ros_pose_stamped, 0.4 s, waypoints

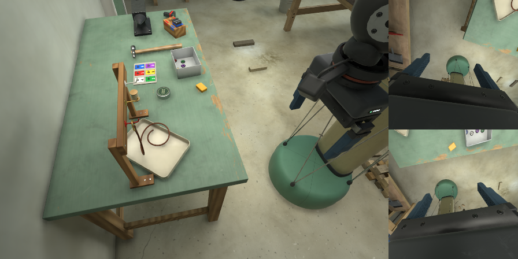R 611 -308 1323, 0 0 -100, 0 -100 0, 110. L 695 275 1248, 2 0 -100, 0 -100 0, 106. Camera 962 448 1568, -13 -57 -81, -97 25 -2
right_pose: {position: {x: 0.6114, y: -0.3082, z: 1.3231}, orientation: {x: 1.000, y: -0.001, z: -0.001, w: 0.000}}
right_gripper: {position: 0.1100}
left_pose: {position: {x: 0.6954, y: 0.2751, z: 1.2477}, orientation: {x: -1.000, y: 0.000, z: -0.008, w: 0.000}}
left_gripper: {position: 0.1065}

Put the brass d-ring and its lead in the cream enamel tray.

right_pose: {position: {x: 0.6120, y: -0.3092, z: 1.3231}, orientation: {x: 1.000, y: -0.001, z: -0.001, w: 0.000}}
left_pose: {position: {x: 0.7637, y: 0.2201, z: 1.2216}, orientation: {x: -0.998, y: 0.008, z: -0.058, w: -0.001}}
left_gripper: {position: 0.0940}
